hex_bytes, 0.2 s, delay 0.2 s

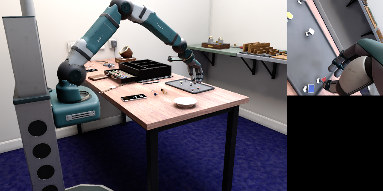R 278 356 1303, 17 98 -14, 71 -2 71, 18, tips 15 30 124, 22 64 125, 4 63 125. Base. Camera 419, -1 31 95, 100 3 0

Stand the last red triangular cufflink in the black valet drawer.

7FC7FF80F800800800CE2800800800800800800800800800800800800
